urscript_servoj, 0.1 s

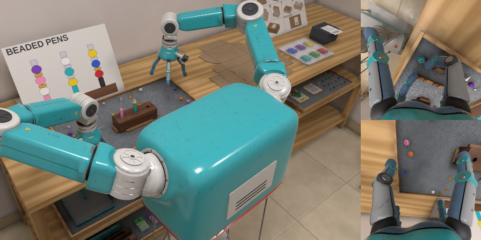R joints 110 58 -100 91 114 -78 0, 512 -226 147, 0 0 -100, 65 76 0, 123, tips 0 -68 125, 85 0 117, 0 68 125, -85 0 117. L joints 98 66 -96 126 -85 69 149, 377 214 52, -1 -1 -100, 31 95 -2, 24, tips 0 19 111, 92 0 112, 0 -19 111, -93 0 111. Torso joints 335. Base. Camera -418 564 930, 56 -52 -65, -65 -76 6
servoj([1.9285, 1.0110, -1.7462, 1.5882, 1.9814, -1.3546, 0.0002]) # right
rq_move(7) # right
set_thumb([0.000, -0.068, 0.125]) # right
set_index([0.085, 0.000, 0.117]) # right
set_middle([0.000, 0.068, 0.125]) # right
set_ring([-0.085, 0.000, 0.117]) # right
servoj([1.7046, 1.1549, -1.6685, 2.1928, -1.4919, 1.2008, 2.5982]) # left
rq_move(207) # left
set_thumb([0.000, 0.019, 0.111]) # left
set_index([0.092, 0.000, 0.112]) # left
set_middle([0.000, -0.019, 0.111]) # left
set_ring([-0.093, 0.000, 0.111]) # left
set_torso([0.335])
set_base([0.000, 0.000, 0.0000])

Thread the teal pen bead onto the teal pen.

rq_move(0) # right
set_thumb([0.000, -0.073, 0.123]) # right
set_index([0.094, 0.000, 0.110]) # right
set_middle([0.000, 0.072, 0.123]) # right
set_ring([-0.094, 0.000, 0.111]) # right
set_thumb([0.000, 0.019, 0.112]) # left
set_index([0.096, 0.000, 0.108]) # left
set_ring([-0.096, 0.000, 0.108]) # left
set_base([0.000, 0.000, -0.0003])
